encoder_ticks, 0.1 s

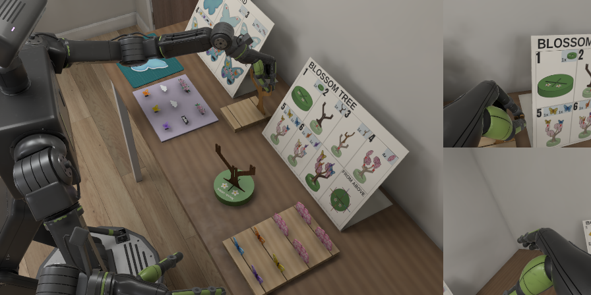R joints 15 46 82 124 62 -99 51, 279 -574 408, 90 24 -36, 35 -89 29, 96, tips 15 -12 123, 21 106 124, 4 106 125, -13 107 122, -28 104 102. L joints 65 16 -43 61 47 -60 57, 707 70 156, 10 -60 -79, -97 -25 7, 0, tips 15 -38 125, 18 -50 125, 6 -43 65, -10 -41 58, -21 -41 53. Torso joints 443. Base. Camera 207 -916 1144, 21 62 -76, 94 -33 0
2214,2570,2976,3453,2748,916,2630,96,15,-12,123,21,106,124,4,106,125,-13,107,122,-28,104,102,2783,2230,1557,2745,2581,1361,2691,0,15,-38,125,18,-50,125,6,-43,65,-10,-41,58,-21,-41,53,443,0,0,2048

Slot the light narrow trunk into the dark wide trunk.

2214,2570,2976,3454,2748,916,2630,96,15,-12,123,21,106,124,4,106,125,-13,107,122,-28,104,102,2802,2222,1538,2740,2557,1334,2695,0,17,-51,120,19,-39,121,6,-44,64,-10,-41,57,-21,-41,52,443,0,0,2048
